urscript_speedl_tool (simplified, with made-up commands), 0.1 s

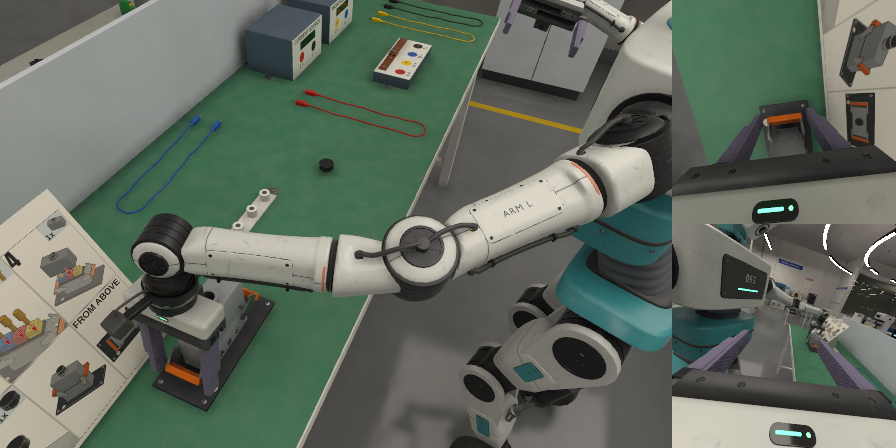R 439 445 985, -39 7 -92, -91 -14 38, 128. L -199 710 368, -5 99 -12, -92 0 39, 83. Base. Camera 753, 3 71 70, 100 -4 0

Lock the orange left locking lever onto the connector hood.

right: speedl(in_tool([0.000, 0.000, 0.000, 0.00, 0.00, 0.00]), a=5)
right: rq_move(0)
left: speedl(in_tool([-0.002, 0.003, -0.003, 0.00, 0.00, 0.00]), a=5)
left: rq_move(156)
set_base([0.000, 0.000, 0.00])
